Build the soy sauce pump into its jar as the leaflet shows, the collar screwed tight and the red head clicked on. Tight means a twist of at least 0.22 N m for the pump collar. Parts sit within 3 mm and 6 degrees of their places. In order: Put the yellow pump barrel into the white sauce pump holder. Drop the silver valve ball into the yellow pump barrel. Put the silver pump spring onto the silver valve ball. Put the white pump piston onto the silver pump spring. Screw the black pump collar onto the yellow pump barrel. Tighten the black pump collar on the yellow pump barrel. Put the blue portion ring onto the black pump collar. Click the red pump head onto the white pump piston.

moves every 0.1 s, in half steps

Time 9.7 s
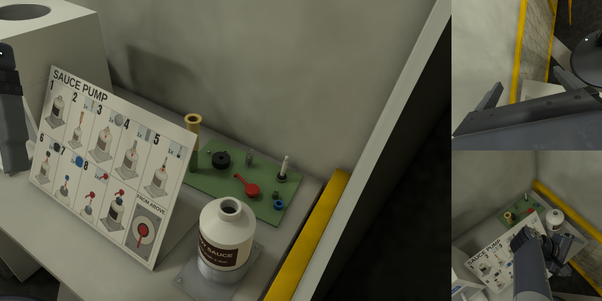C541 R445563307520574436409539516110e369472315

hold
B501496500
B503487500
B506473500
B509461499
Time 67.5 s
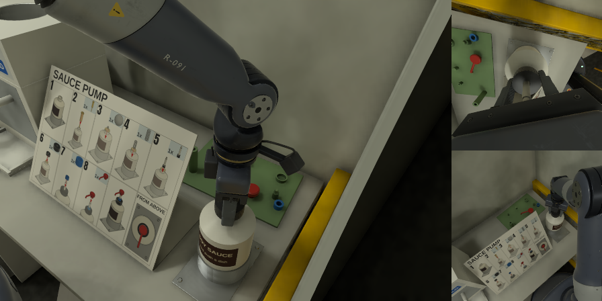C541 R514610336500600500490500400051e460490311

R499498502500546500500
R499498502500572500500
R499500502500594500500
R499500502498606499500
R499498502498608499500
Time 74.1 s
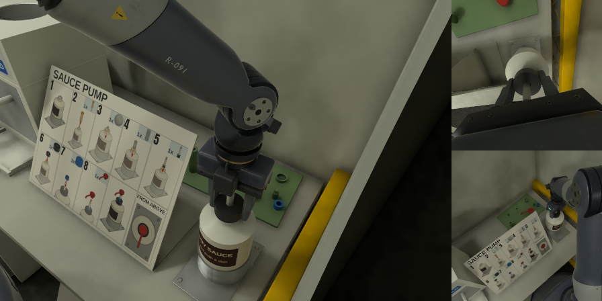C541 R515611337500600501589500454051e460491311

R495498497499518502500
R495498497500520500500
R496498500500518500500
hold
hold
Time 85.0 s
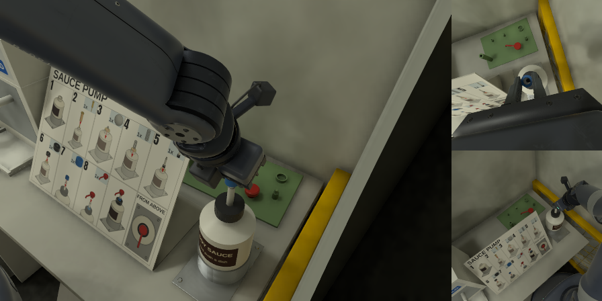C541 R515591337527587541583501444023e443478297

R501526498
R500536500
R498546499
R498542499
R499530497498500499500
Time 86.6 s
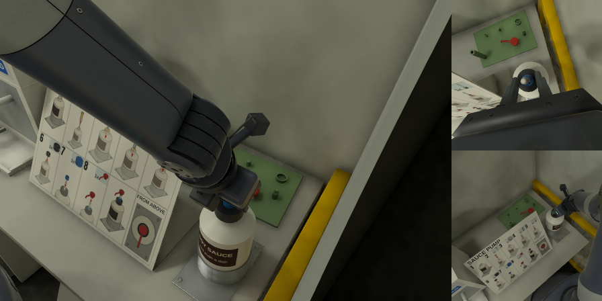C541 R515601336527587540583500444036e451482299

R502472510496492503500
R510484528490482506500
R521504556481464511500
R530522578474450511500
R534544587470444510500
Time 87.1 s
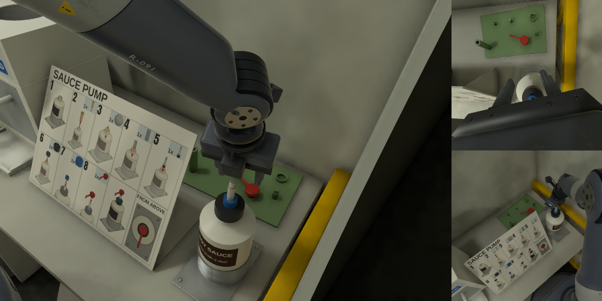C541 R520602350510594532596500471056e456486306

R532558586470442505500
R528572582474440502500
R526580576478440500500
R526588567481440497500
R526590563482442495500
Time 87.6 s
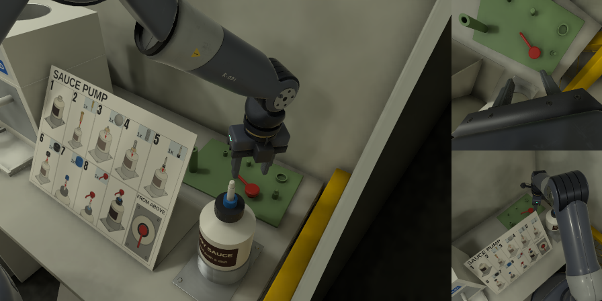C541 R527623371497599510596500527056e472509327

R525584556485446494500
R525570549488454492500
R517550533492466494500
R510532521496480495500
R504512509499492497500
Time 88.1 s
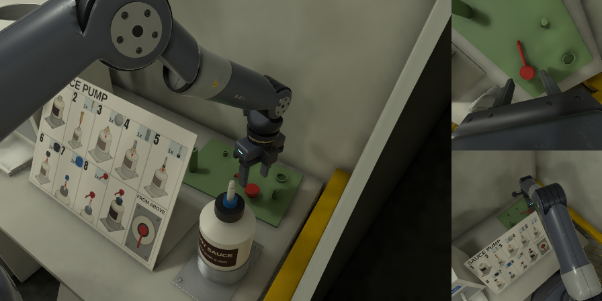C541 R532639381500600500582500557056e477530339

R501502503501498498500
hold
hold
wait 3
R499496497
hold
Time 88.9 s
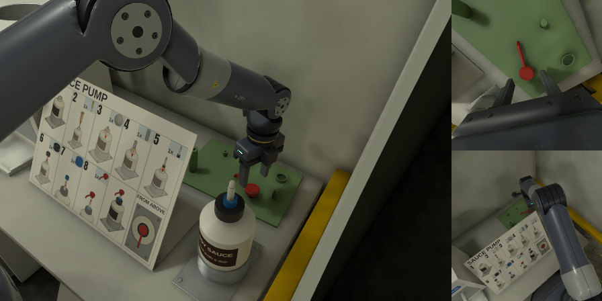C541 R532638381500600500582500557056e477530339

hold
hold
R500512496500500500491
R501526494
R500538496
R497542496
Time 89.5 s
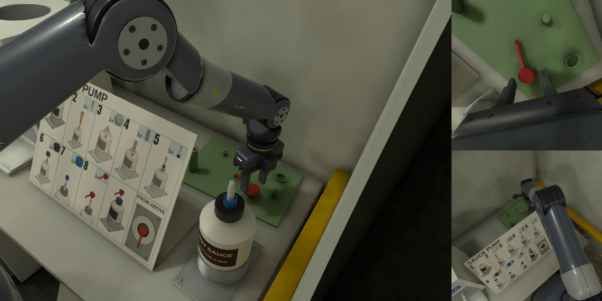C541 R532645381500600500582500557047e478534339

R497536496
R501524498
R501512498
R498504499
hold
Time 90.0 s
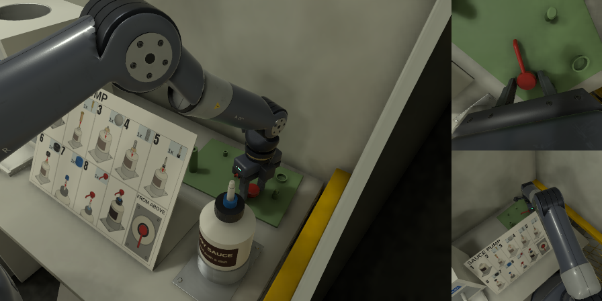C541 R532650380500600500582500557047e479538340

R498498499500500500484
hold
hold
hold
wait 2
R498484499500500500490
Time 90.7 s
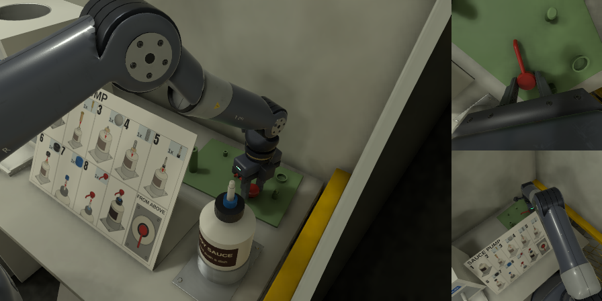C541 R532650380500600500582500557037e479538340

R499466497500498500500
R500444491500488500500
R498428481500476500500
R498410465500454500500
R494400450500432500500
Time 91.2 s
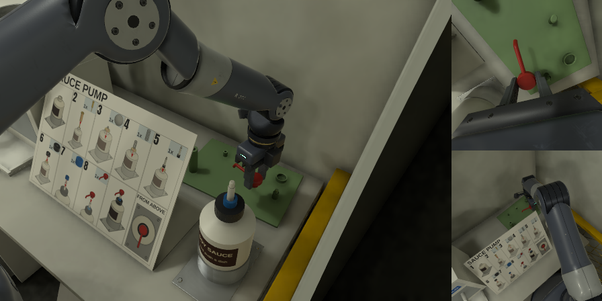C541 R532634377500600500570499572036e476525336

R492400442500420500500
R488402440499416502500
R483404442499414502500
R478406442499416502500
R472408441499418502500
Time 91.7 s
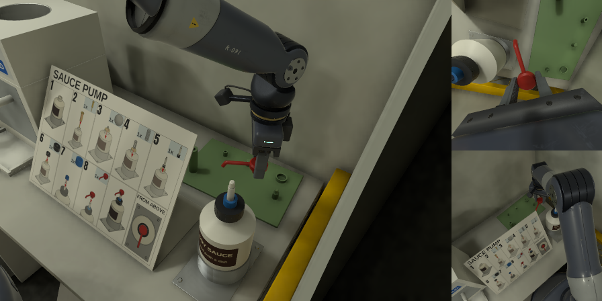C541 R529608361500600501499499600036e468502323

R468412439500418500500
R461420435500416500500
R458432433499416502500
R458448433499420502500
R460460434500426500500
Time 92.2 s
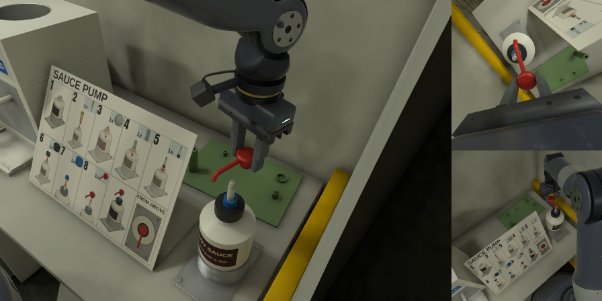C541 R519588344500600501430499571036e454486310

R468474448498442499500
R480486465497464501500
R490496484499482502500
hold
hold
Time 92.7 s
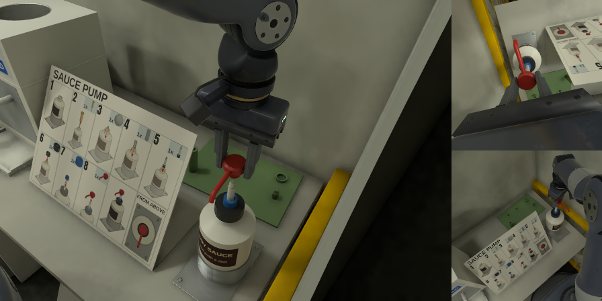C541 R514584336500600501411499546036e448482305

hold
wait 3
R500508500
R499518502
R499526502
R497526501
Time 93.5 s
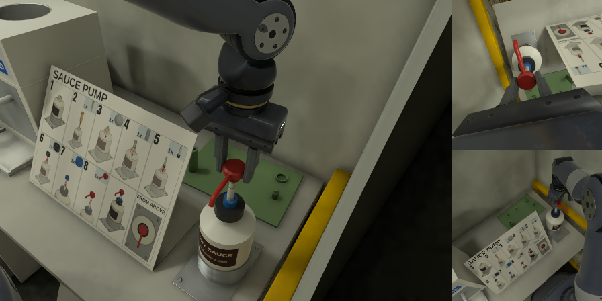C541 R515588336500600501412499547036e450483306

R498524499
R500522500
R499522497
R499522497
R498520499
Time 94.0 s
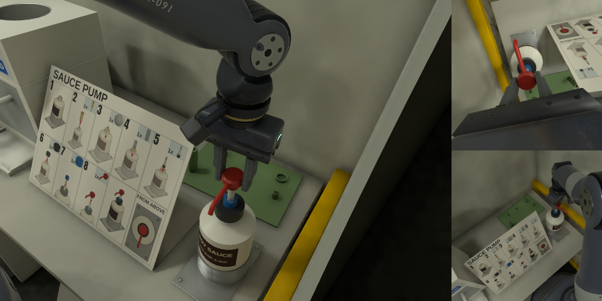C541 R514593336500600501412500547036e452484307

R500514500
hold
hold
R498502499
R498492499
R499484497
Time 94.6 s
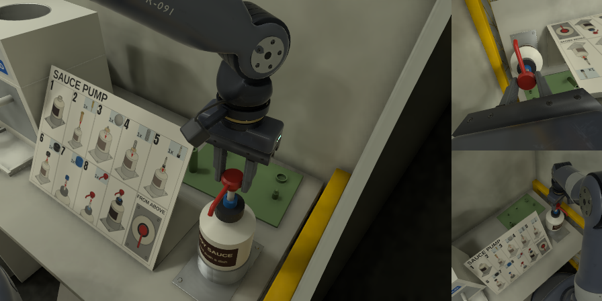C541 R514593336500600501412499547036e452484307

R501478498
R500486500
R500492500
hold
hold
R500500500
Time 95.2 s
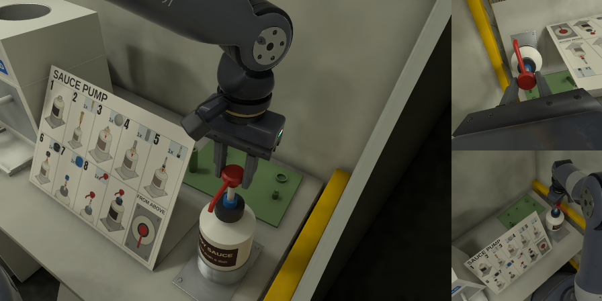C541 R514590336500600501412499547036e451483306

R500506500
R498512499
R499512497
hold
R498502499
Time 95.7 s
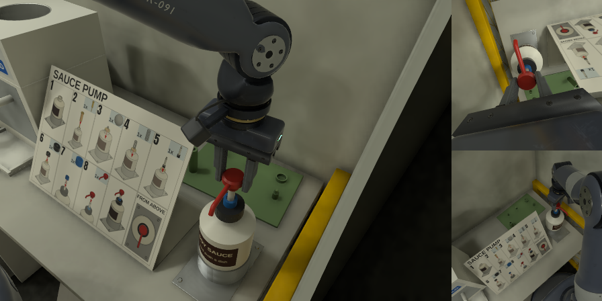C541 R515593336500600501412499547036e452484307

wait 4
R498500499
hold
R498502499
hold
hold
R498502499500500500517
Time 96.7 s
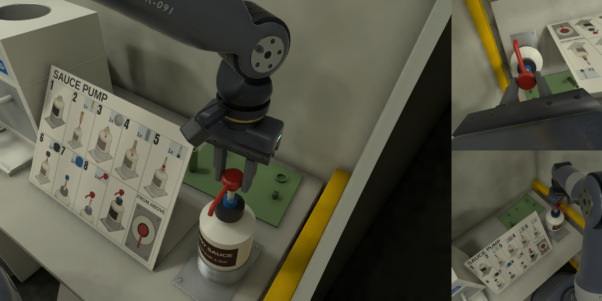C541 R514593336500600501412500547036e452484307

hold
hold
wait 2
R500498500
hold
hold
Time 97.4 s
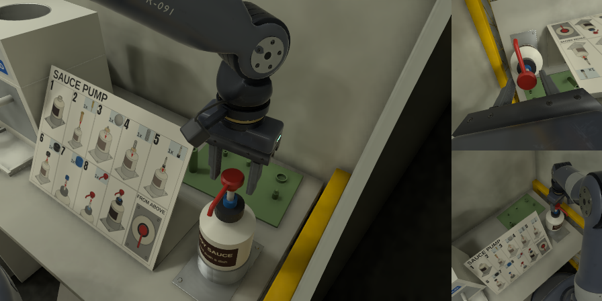C541 R514593337500600501412500547053e452484307

hold
R498492499
R498484499
R498472499
R498460499500500500526
R491446495
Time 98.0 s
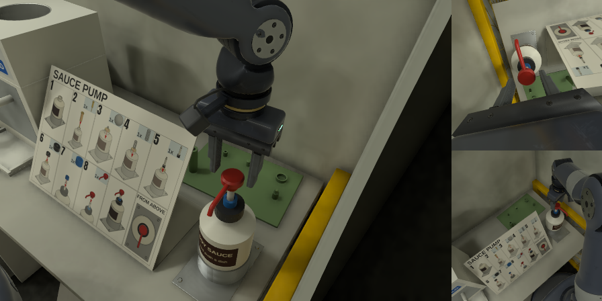C541 R514587336500600501412500547054e449482306

R482438491
R477440488
R477448488
R482460491
R489476495
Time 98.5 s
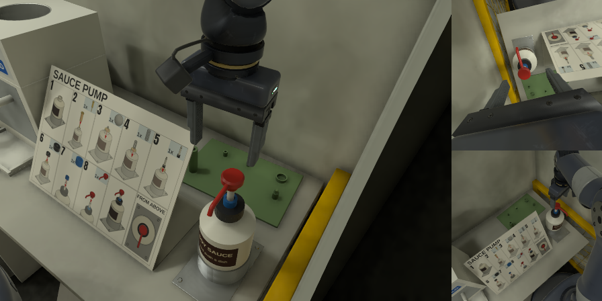C541 R509573334500600501412500547079e439477301

R496490498
hold
hold
hold
hold
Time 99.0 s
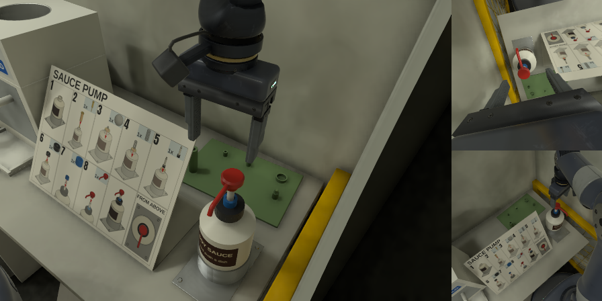C541 R509572334500600501412500547079e439477301

hold
hold
hold
hold
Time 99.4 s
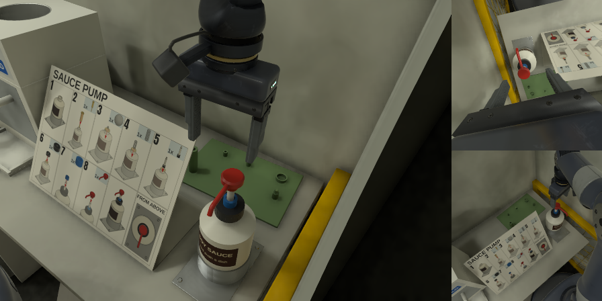C541 R509572334500600501412500547079e439477301

hold
R498498499
done
